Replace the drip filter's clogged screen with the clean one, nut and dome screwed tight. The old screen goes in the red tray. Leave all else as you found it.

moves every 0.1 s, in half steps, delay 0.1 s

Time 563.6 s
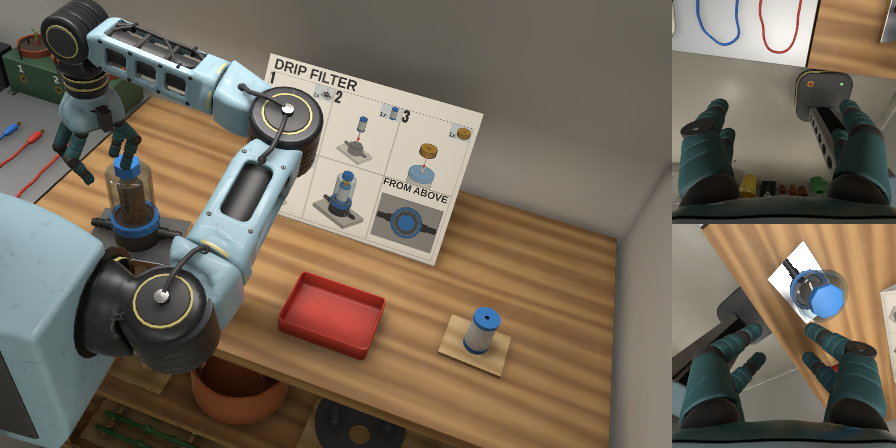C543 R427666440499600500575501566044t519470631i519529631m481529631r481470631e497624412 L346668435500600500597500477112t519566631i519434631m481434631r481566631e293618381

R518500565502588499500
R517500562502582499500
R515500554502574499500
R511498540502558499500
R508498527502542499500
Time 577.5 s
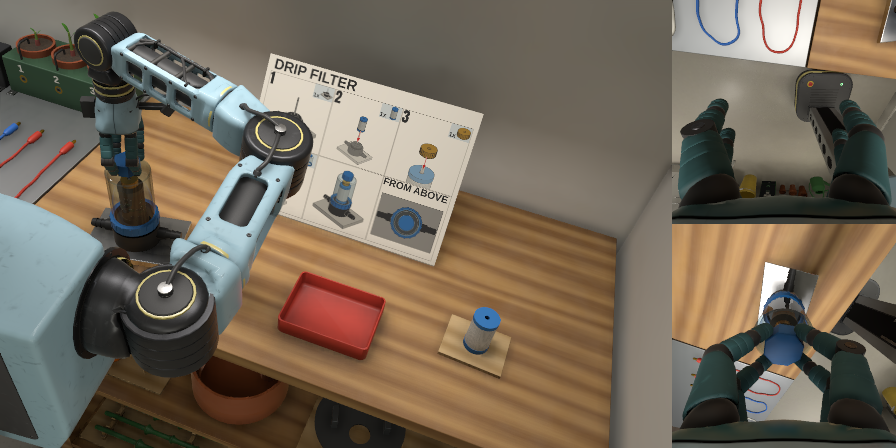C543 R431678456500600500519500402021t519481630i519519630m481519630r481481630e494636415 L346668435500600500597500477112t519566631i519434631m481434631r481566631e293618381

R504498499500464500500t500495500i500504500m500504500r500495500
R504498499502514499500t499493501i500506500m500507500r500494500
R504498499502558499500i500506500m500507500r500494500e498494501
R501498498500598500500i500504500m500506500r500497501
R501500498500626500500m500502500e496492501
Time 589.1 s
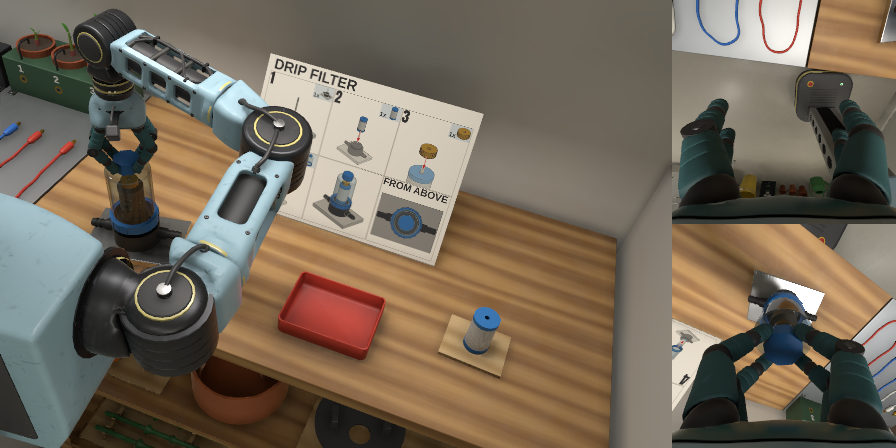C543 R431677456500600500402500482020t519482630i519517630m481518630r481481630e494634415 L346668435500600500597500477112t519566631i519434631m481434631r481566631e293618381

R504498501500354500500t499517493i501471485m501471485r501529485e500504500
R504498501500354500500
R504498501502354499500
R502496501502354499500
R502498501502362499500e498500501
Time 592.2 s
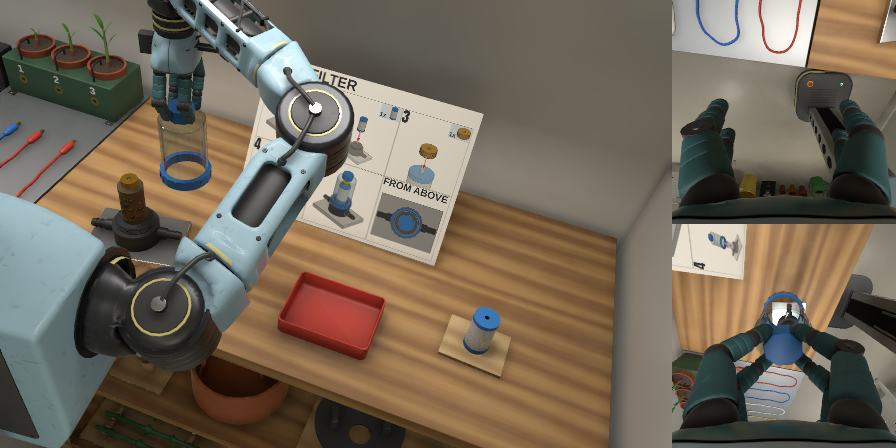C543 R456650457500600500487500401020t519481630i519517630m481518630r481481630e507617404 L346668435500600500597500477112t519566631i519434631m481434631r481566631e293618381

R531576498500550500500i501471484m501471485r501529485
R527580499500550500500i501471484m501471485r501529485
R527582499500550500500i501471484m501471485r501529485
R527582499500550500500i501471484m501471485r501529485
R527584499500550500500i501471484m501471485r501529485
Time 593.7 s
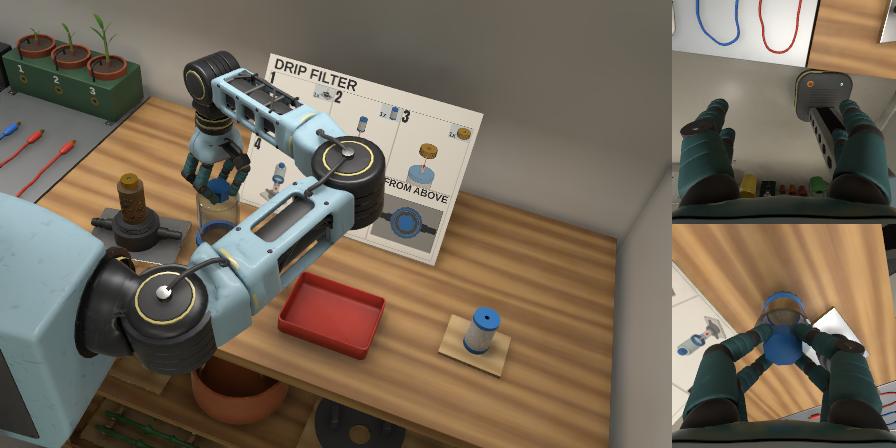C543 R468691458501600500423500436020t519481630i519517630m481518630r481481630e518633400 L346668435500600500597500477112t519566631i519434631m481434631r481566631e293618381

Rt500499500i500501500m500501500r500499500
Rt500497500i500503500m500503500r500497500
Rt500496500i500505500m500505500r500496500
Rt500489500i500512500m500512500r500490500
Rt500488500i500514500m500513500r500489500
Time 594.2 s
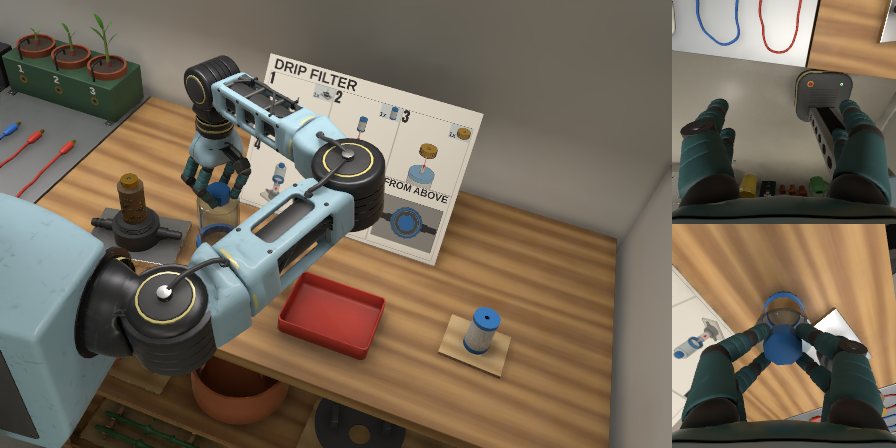C543 R468692458501600500423500436025t519478630i519520630m481520631r481478630e518633400 L346668435500600500597500477112t519566631i519434631m481434631r481566631e293618381

Rt500494500i500509500m500508500r500494500
Rt500499500i500503500m500503500
Rt500501501
hold
hold
Rm500499500
Rr500500501
R499500498
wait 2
R501490498
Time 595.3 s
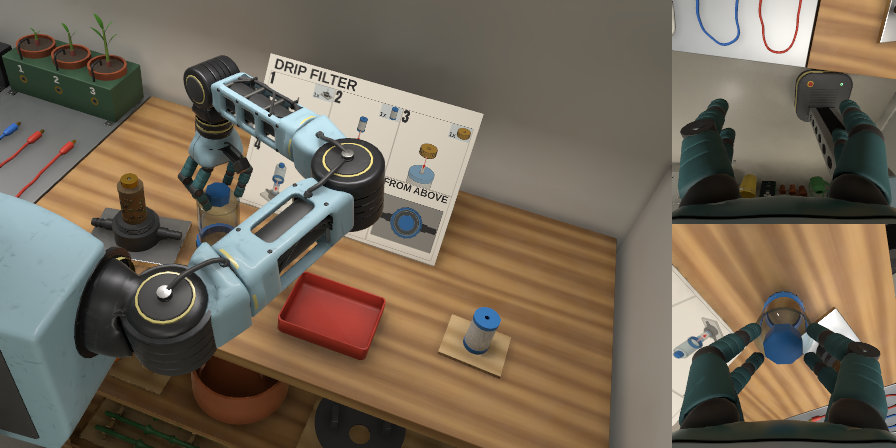C543 R468692458501600500423500436047t519469631i519531631m481531631r481468631e518633400 L346668435500600500597500477112t519566631i519434631m481434631r481566631e293618381

R501478498500504500500
R497462497500516500500
R491452496500532500500t500505500i500496501m500495501r500505500
R481450497500560500500e485472506
R472452497500584500500t500505500i500495500m500495500r500506500e480470510
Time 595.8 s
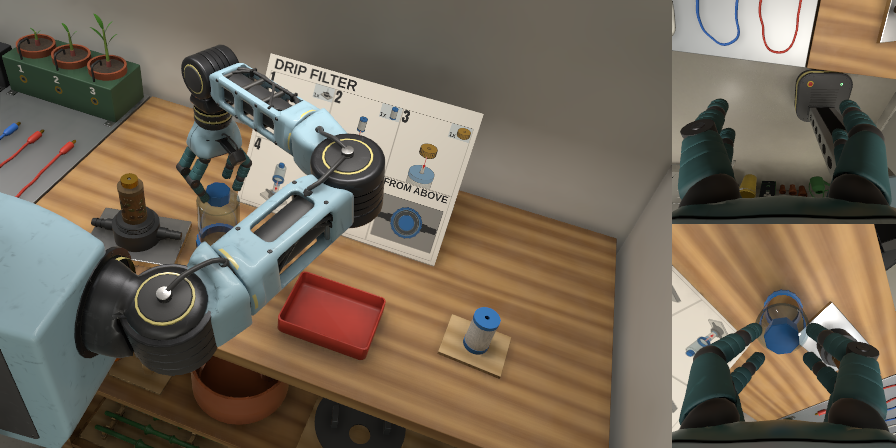C543 R467687458501600500417500444043t519471631i519530631m481529631r481470631e518632400 L346668435500600500597500477112t519566631i519434631m481434631r481566631e293618381

R466462497500610500500t500505500i500495500m500495500r500506500e478470510
R459472495500626500500t500503499i500496499m500496499r500504499e475476513
R457480495500638500500t500509497i500486496m500485496r500514496e473478514
R457482495501642502500t500504499i500495499m500495499r500506499e473478514
R457484495501644502500t500508498i500488497m500488496r500513496e473480514
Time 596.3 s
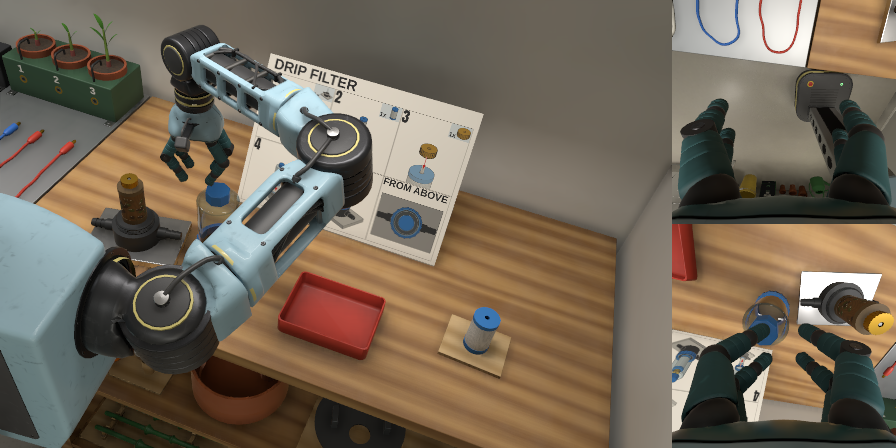C543 R461680458501600499400501509029t519478630i519523630m481521630r481478631e513626403 L346668435500600500597500477112t519566631i519434631m481434631r481566631e293618381

R457484495501644502500t500496502i500505502m500506502r500494502e472478512
R455486494500644500500e468478513
R455488494500644500500i500507502e468476511
R455490496500644500500e468476511
R455492494501644502500e467474509
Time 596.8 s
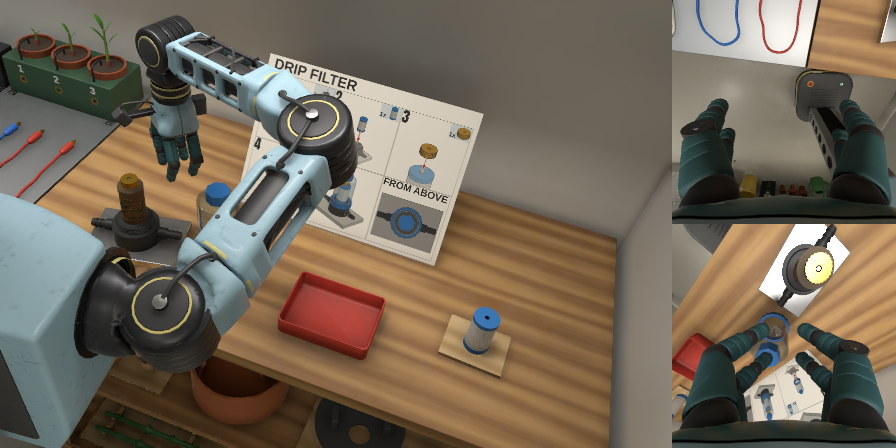C543 R451677457500600499460501592029t519477631i519522631m481522631r481478631e508621405 L346668435500600500597500477112t519566631i519434631m481434631r481566631e293618381

R455494496502644501500
R455498494502644501500
R455498494500644500500
R455500494500644500500e458474508
R453498497500644500500
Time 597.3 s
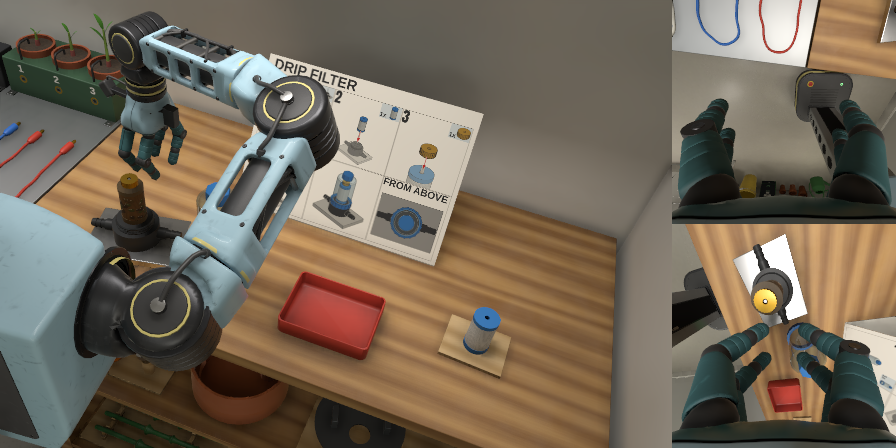C543 R442677457500600500554500584030t519477631i519523631m481523631r481477631e501617407 L346668435500600500597500477112t519566631i519434631m481434631r481566631e293618381

R455498494502642499500
R457498495502632501500
R463500496502616501500e463478502
R474500495501588502500
R482498497500562500500
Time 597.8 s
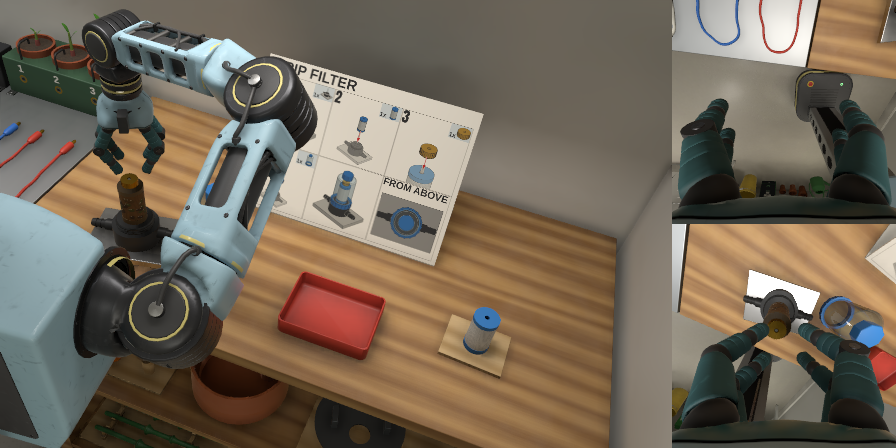C543 R433677457500600500599500511030t519477631i519523631m481523631r481477631e493612408 L346668435500600500597500477112t519566631i519434631m481434631r481566631e293618381

R491498496500536500500
hold
hold
hold
hold
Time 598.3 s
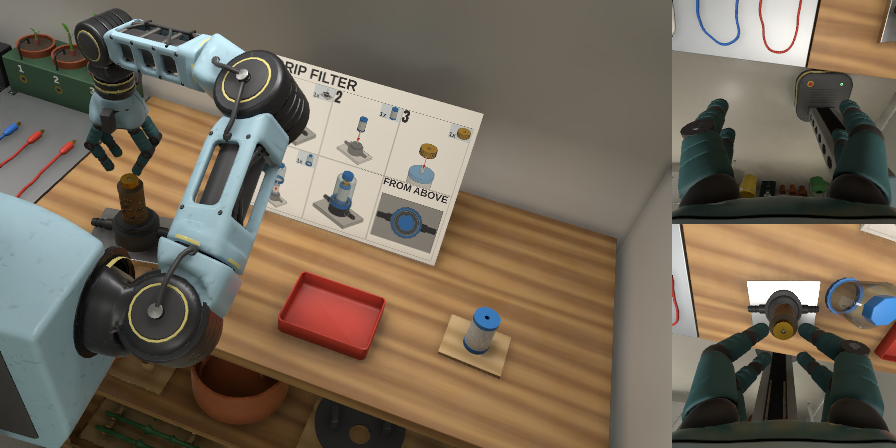C543 R431677456500600500599500489030t519477631i519523631m481523631r481477631e490610408 L346668435500600500597500477112t519566631i519434631m481434631r481566631e293618381

R501506498500504500500
R499514498500510500500t500505500i500496500m500495500r500506500
R499526498500518500500
R499536498500522500500t500505500i500495500m500495500
R501544496501524502500t500503499i500496499m500495499r500505499
R501544496501520502500t500510496i500485495m500485494r500516494
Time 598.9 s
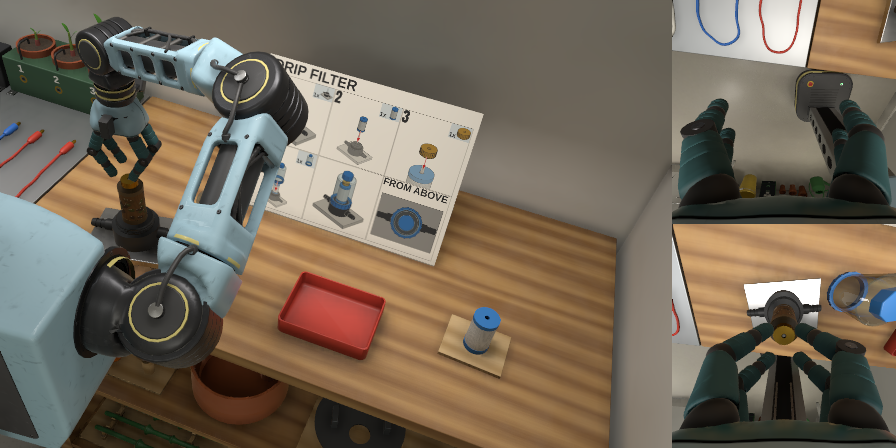C543 R431681457500600500598500480020t519482631i519519631m481518631r481482631e490611409 L346668435500600500597500477112t519566631i519434631m481434631r481566631e293618381

R501536496502514499500t500501500i500499500m500499500r500501500
R501526498502508499500r500497501
hold
hold
hold
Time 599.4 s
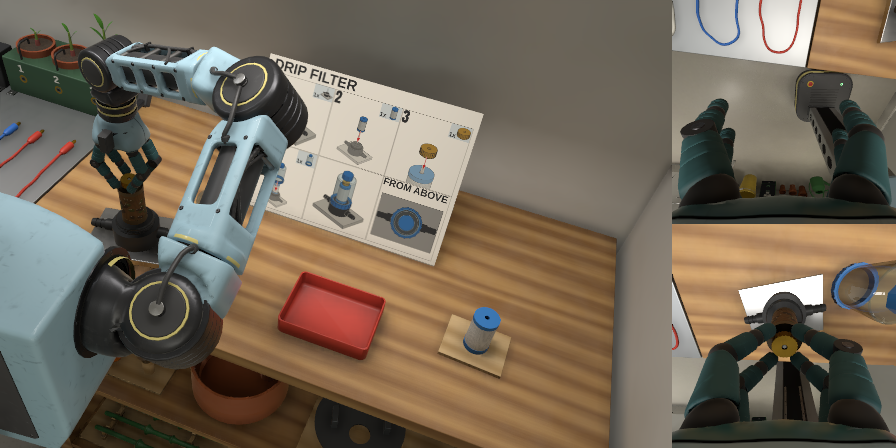C543 R431687456500600501596500472016t519484631i519516630m481515631r481485631e489613410 L346668435500600500597500477112t519566631i519434631m481434631r481566631e293618381

Rt499505500i500496500m500495500r500505500
Rm500495500r500505500
R501500498t500505500m500495500r500505500
Rt500505500i500496500m500495500r500505500
Rt500505500i500496501m500495500r500505500
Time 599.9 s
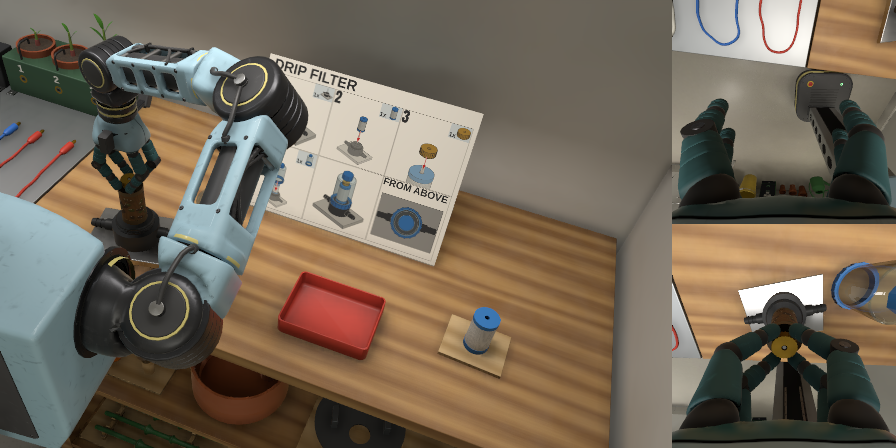C543 R431687456500600501596500472008t518489631i519513631m481511631r481489631e490614410 L346668435500600500597500477112t519566631i519434631m481434631r481566631e293618381

Rt500505500m500495500r500505500
Rt500505500i500496500m500494500r500501500
Rt500506497i500492496m500491496r500508496
Rt500516490i500476486m500476485r500524485
Rt500524483i500464473m500464471r500536472
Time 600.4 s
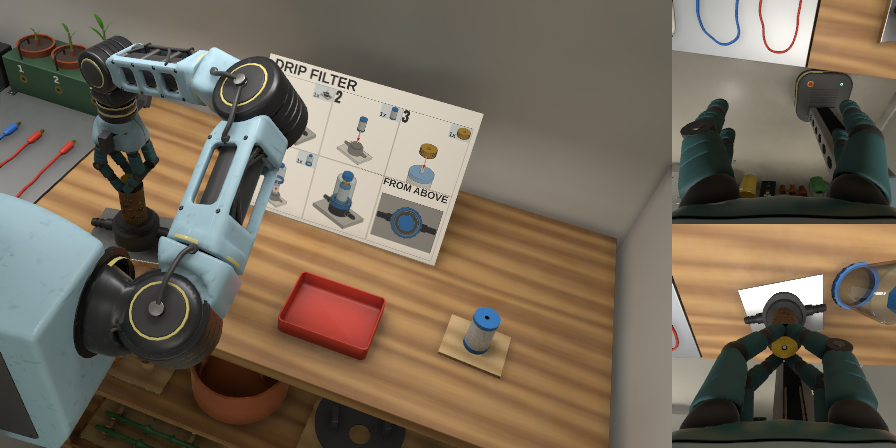C543 R431687456500600501596500472000t519494631i519509631m481507631r481493631e490614410 L346668435500600500597500477112t519566631i519434631m481434631r481566631e293618381

Rt500526482i500462470m500461468r500539469
Rt499525483m500462469
Rr500537470
Rm500464470
Rm500463469
Rr500534471
hold
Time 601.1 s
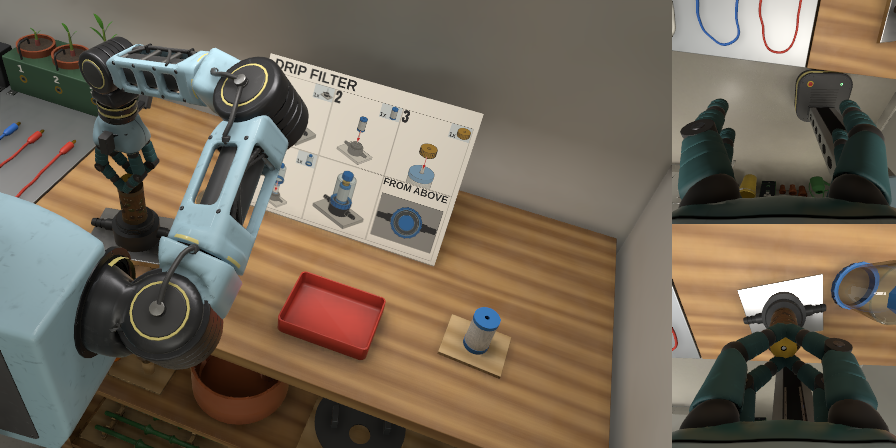C543 R431688456500600500596500472000t520497629i519507630m481505630r481497629e490614410 L346668435500600500597500477112t519566631i519434631m481434631r481566631e293618381

R499496498500496500500r500533472
R501496498500472500500m500463468e500502500
R501496498500440500500
R501496498501404502500
R502496499500378500500e510522507
R504496499500364500500t499520486
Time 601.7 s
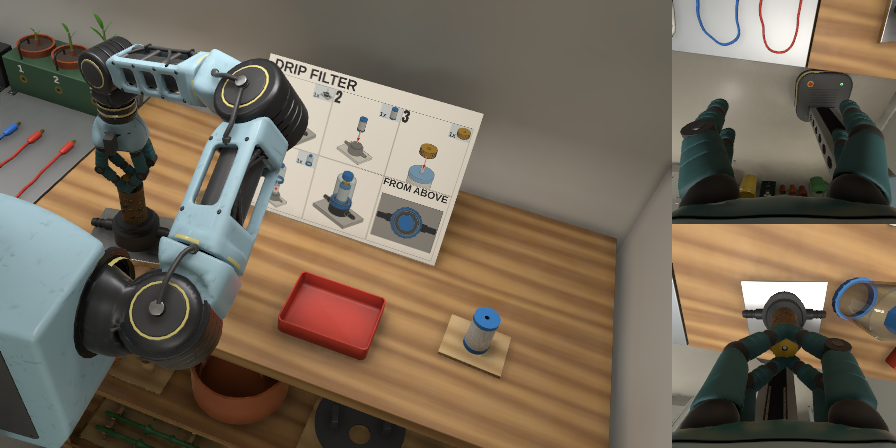C543 R431687456500600500600500496000t520501627i519506630m481505631r481498628e490615411 L346668435500600500597500477112t519566631i519434631m481434631r481566631e293618381

R504498499500356500500t499518487i500462469e508524508
R504498499500354500500
R504498501500352500500e508522506
R502498501500352500500
R502498501500352500500
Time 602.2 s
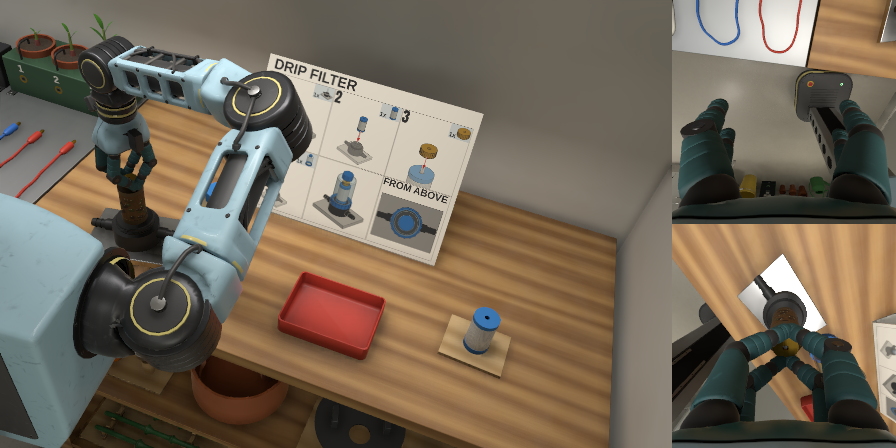C543 R431687456500600500561500579000t520501627i519508631m481505631r481498628e492620412 L346668435500600500597500477112t519566631i519434631m481434631r481566631e293618381

R501498502500352500500e504522505
R501498502500352500500
R501498502500352500500e501516504
R501498502500352500500
R498498501500352500500
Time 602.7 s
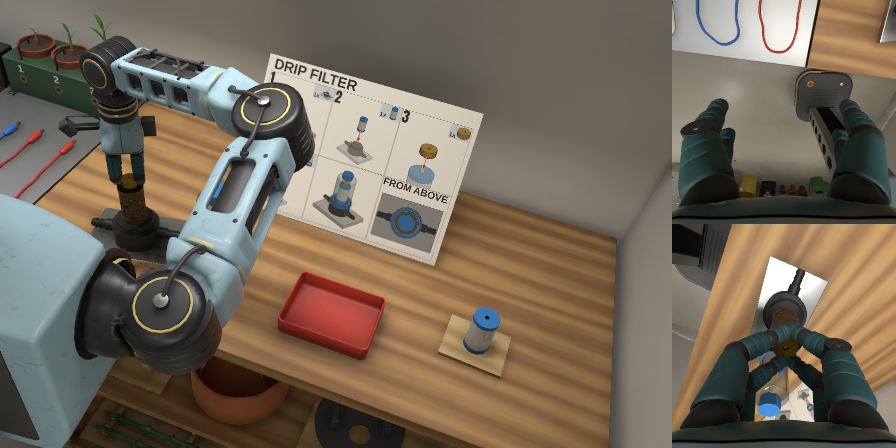C543 R431687456500600500476500597000t520501627i519509631m481506631r481498628e494624413 L346668435500600500597500477112t519566631i519434631m481434631r481566631e293618381

R498498501500354500500e501514504
R498498501500354500500
R498498499500352500500
R498498499500352500500
R498498499500352500500e497514505
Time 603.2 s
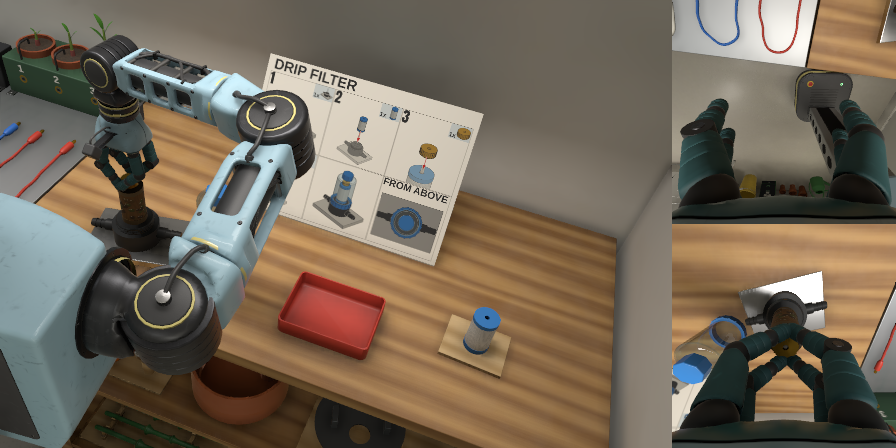C543 R431687456500600500403500523000t520501627i519509631m481506632r481498628e494627414 L346668435500600500597500477112t519566631i519434631m481434631r481566631e293618381

R497498497500352500500
R497498497500352500500m500461466
R497498497500352500500e499512502
R499498496502352499500
R498498494502352499500
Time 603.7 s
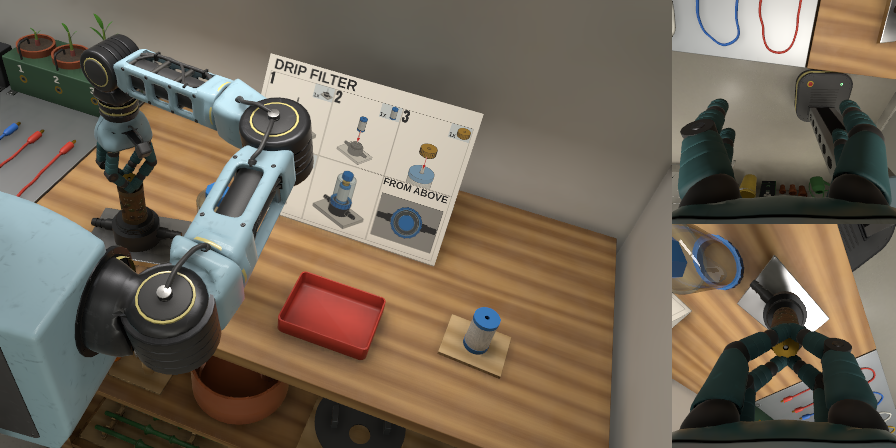C543 R431687457500600499421500438000t520501627i519509631m481506632r481498628e495630414 L346668435500600500597500477112t519566631i519434631m481434631r481566631e293618381

R498498494500354500500m500461467r500533473e499510502
R500498494500368500500t499511493i500469479m500470478r500524483
R500498494500388500500t499496501i500489493m500490493r500504497
R501498496500424500500t499485504i500505499m500508500r500488503
R501496496500462500500t499484504i500509500m500510500r500487503
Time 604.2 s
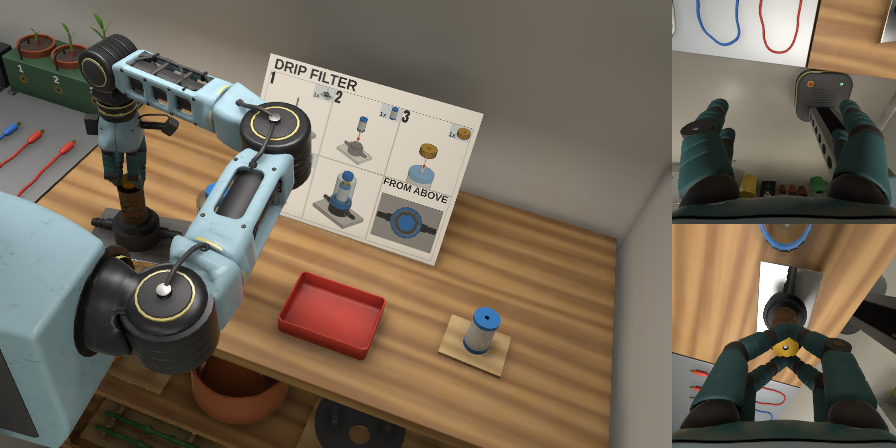C543 R431687457501600500512500401000t520500627i519507631m481506631r481498628e495632414 L346668435500600500597500477112t519566631i519434631m481434631r481566631e293618381

R501496498500512500500t499485504i500510502m500513502r500486503
R501498498500556500500t499492502i500508502m500511502r500489502e499490498
R501500498502598499500t499498501i500504501m500504501r500496501
R501498498502626499500t500501500i500501500m500501500r500501500
R501498498500642500500i500499500m500498500r500502500e496488499
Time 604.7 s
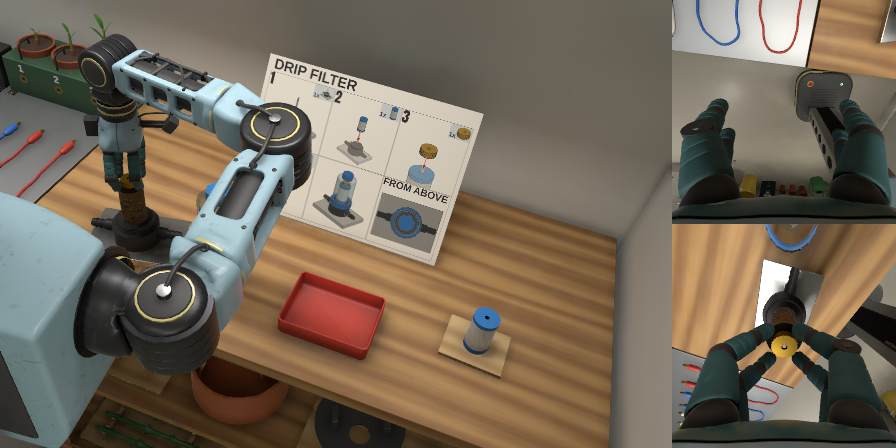C543 R431687456501600500505500400018t519483632i519517631m481517632r481483631e495632414 L346668435500600500597500477112t519566631i519434631m481434631r481566631e293618381

R501498498501648502500
R501498498501650502500
R501500498500652500500e496488499
R501498498500652500500
R501498498500652500500e495482497
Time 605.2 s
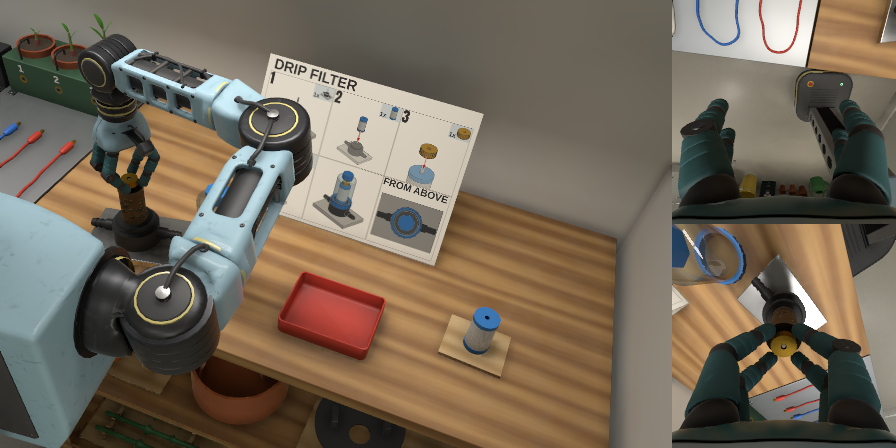C543 R431687456500600500420500440016t519484631i519516631m481515631r481484631e495630414 L346668435500600500597500477112t519566631i519434631m481434631r481566631e293618381

R501498498500652500500
R501498498501652502500
R501498498501652502500e497482497
R504498499500652500500
R501498498500652500500
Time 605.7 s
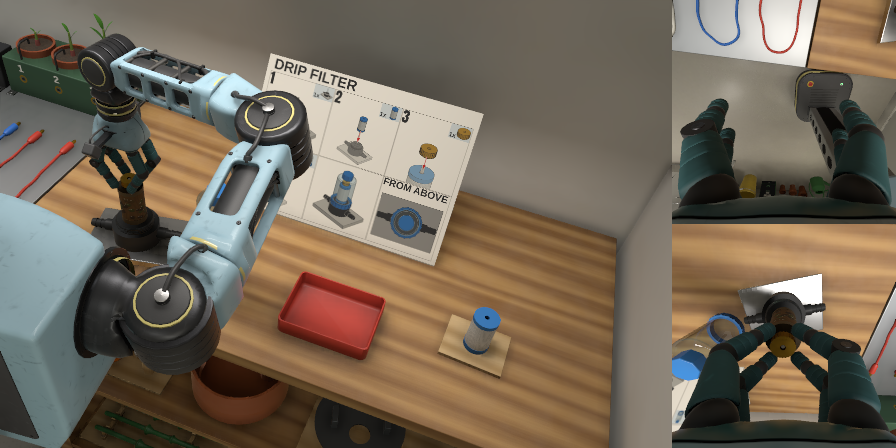C543 R431687456500600500408500538016t519484631i519516631m481515631r481484631e494627414 L346668435500600500597500477112t519566631i519434631m481434631r481566631e293618381

R501500498500652500500e495484497
R501498498500652500500
R503498497501652502500e496478495
R503498497501652502500
R501498498500652500500e494476493
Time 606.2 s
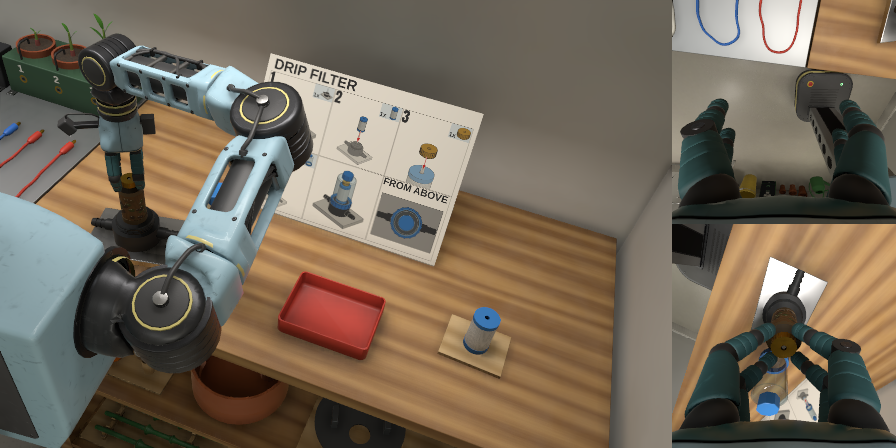C543 R431687456500600499486501599016t519484631i519516631m481515631r481484631e493623413 L346668435500600500597500477112t519566631i519434631m481434631r481566631e293618381

R501500498500652500500
R501498498500652500500e486474496
R501498498502652499500
R501498498502648499500t500506500i500494500m500494500r500506500
R501498498500634500500e488476493
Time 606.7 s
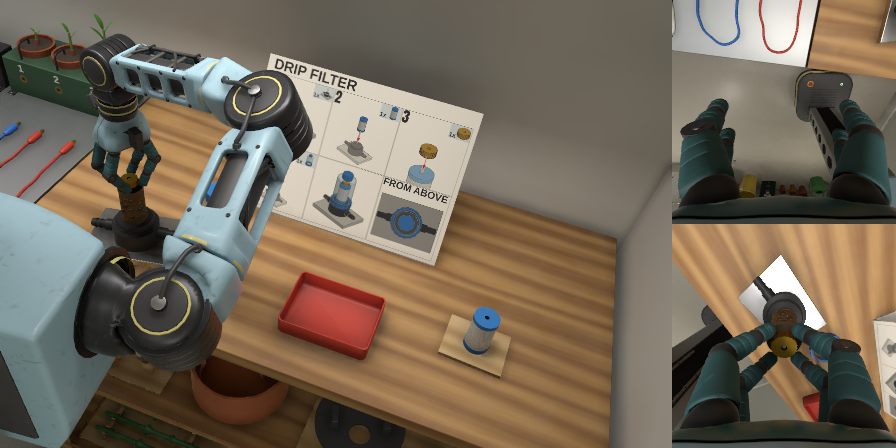C543 R431687456499600500571501571016t519484631i519516631m481515631r481484631e492618412 L346668435500600500597500477112t519566631i519434631m481434631r481566631e293618381

R501498498500614500500t500506500i500494500m500494500r500506500
R501498498500578500500t500506500i500494500m500494500r500506500
Rt500506500i500494500m500499500r500501500
R501500498500518500500t500505497i500491496m500491496r500509496
Rt500513492i500479488m500478487r500521488
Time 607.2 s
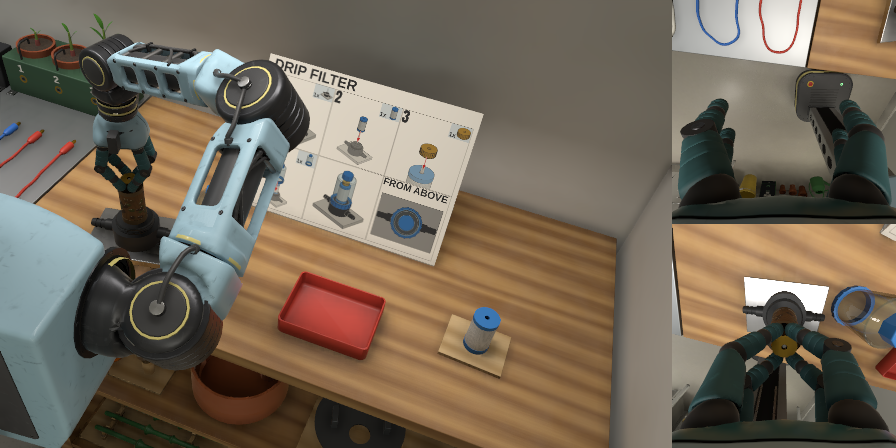C543 R431687456500600500600500499001t519492632i519509632m481509632r481491632e490615410 L346668435500600500597500477112t519566631i519434631m481434631r481566631e293618381

Rt500519488i500470479m500469479r500530480
Rm500470480r500529480
R501496498502494499500t499516491i500474483m500474484r500526484
R499496498500472500500t499513493i500478487m500478487r500522487
R499496498500440500500t499511495i500482490m500482490r500518490
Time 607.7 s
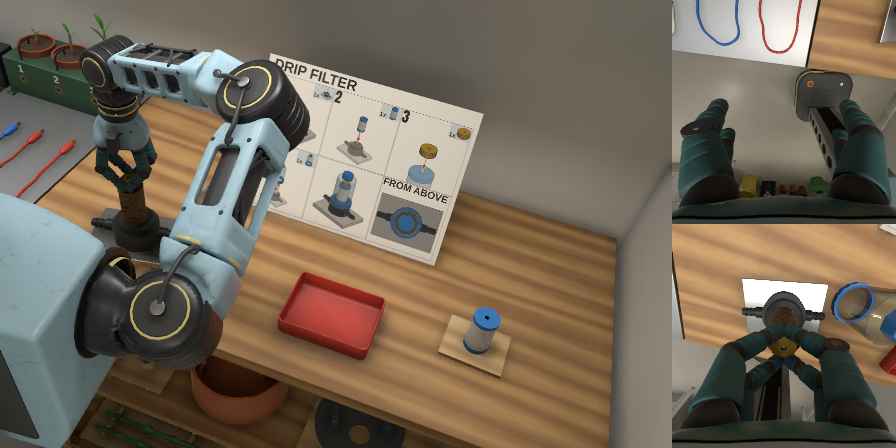C543 R431687456500600500600500496000t519495629i519506630m481505630r481494630e490615410 L346668435500600500597500477112t519566631i519434631m481434631r481566631e293618381

R501496498500406500500t499509496i500484492m500484492r500516492e508518506
R501496498501380502500i500483491
R501496498501364502500t499510495i500482490m500483491r500517491e510520506
R501496498500358500500m500482490r500518490
R501496498500356500500m500483491r500518491
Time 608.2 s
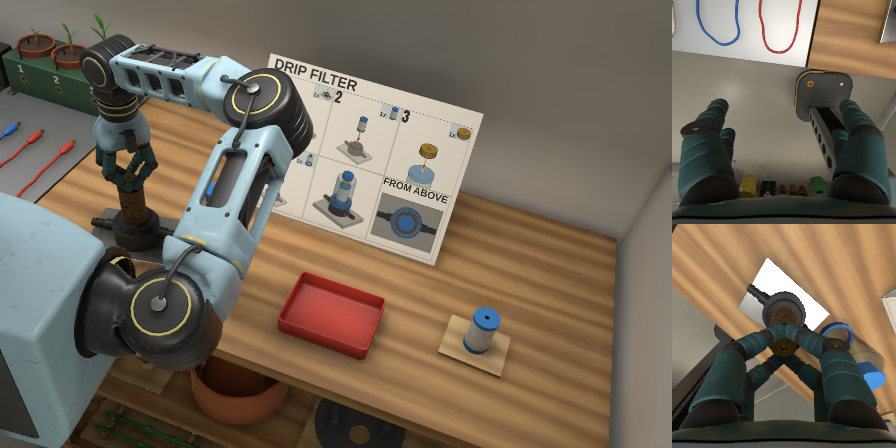C543 R431687456500600500585500552000t519495630i519506631m481506630r481494630e492618411 L346668435500600500597500477112t519566631i519434631m481434631r481566631e293618381

R501496498500354500500t499509496i500483491r500517491e506522507
R501498498500354500500m500484492
R501496498500354500500i500484492m500485492r500516492
R501496498500354500500e504520505
R501496498500354500500
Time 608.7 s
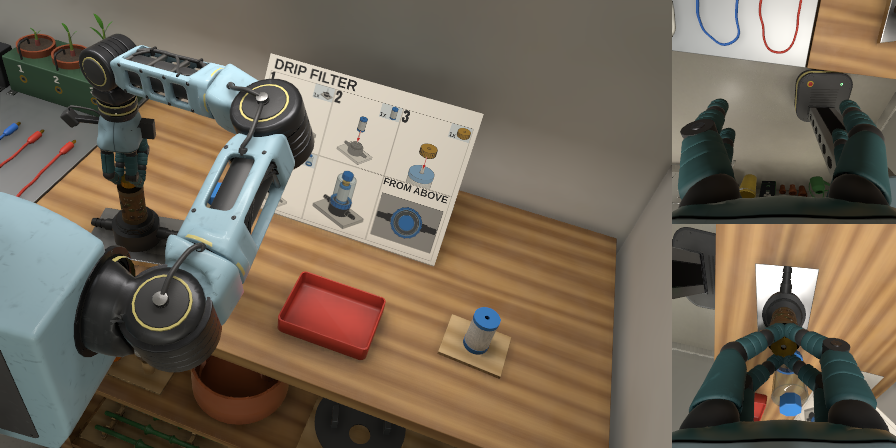C543 R431687456500600500494500600000t519495630i519507631m481505630r481494631e493622413 L346668435500600500597500477112t519566631i519434631m481434631r481566631e293618381

R501496498500354500500e501516504
R501498498500354500500t499508496
R501498498500354500500e499514504
R501496498500354500500
R501496498500354500500i500484492
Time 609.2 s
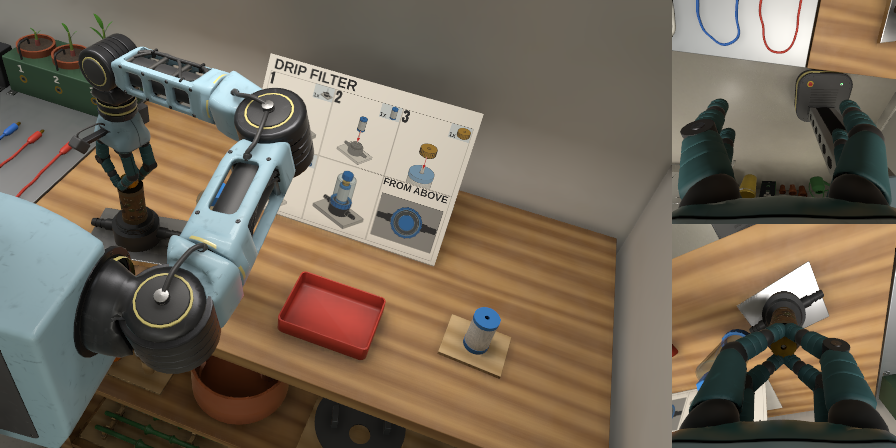C543 R431687456500600500418500558000t519495630i519507631m481505630r481494631e494626413 L346668435500600500597500477112t519566631i519434631m481434631r481566631e293618381

R501496498500354500500e497514505
R501496498500354500500
R501496498500354500500
R501496498500354500500e499510502
R501496498500354500500
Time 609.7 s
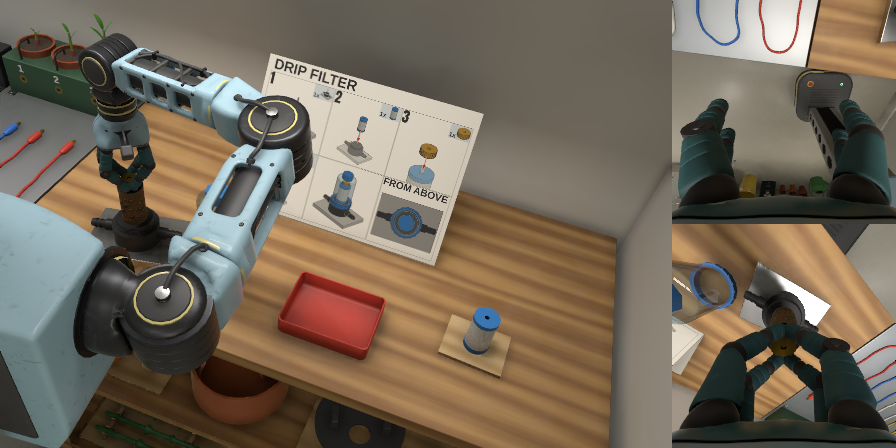C543 R431687456500600500407500463000t519495630i519507631m481505630r481494631e495629414 L346668435500600500597500477112t519566631i519434631m481434631r481566631e293618381

R501496498502354499500
R501496498500354500500e499510502
R501496498502354499500
R502496499500356500500i500485492m500486493r500515492
R501496498500370500500t499504498i500490495m500491495r500510495e502504499
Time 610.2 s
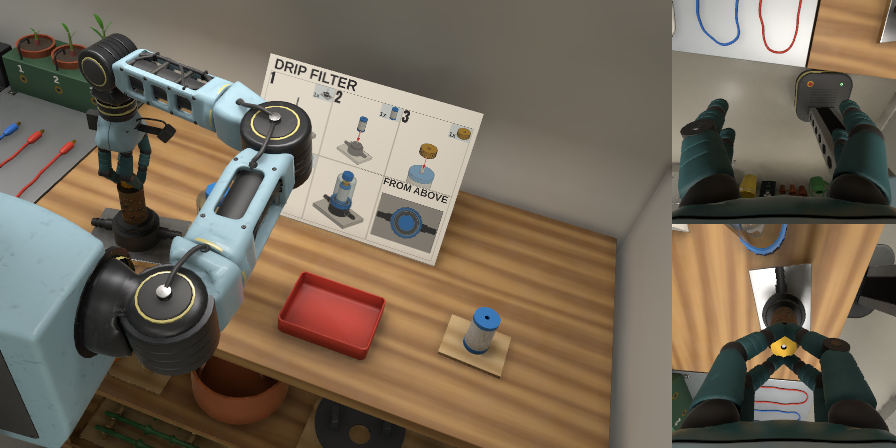C543 R431687456500600500489500401000t519495630i519507631m481505630r481494631e495631414 L346668435500600500597500477112t519566631i519434631m481434631r481566631e293618381

R502496499500390500500t499496500i500500498m500502499r500499499
R501496498502426499500t499490501i500508500m500509500r500492500
R501498498502464499500t499489501i500508500m500510500r500491500
R501498498500512500500t500491501i500507500m500510501r500491501
R501500498500552500500t500496501m500506501r500495501
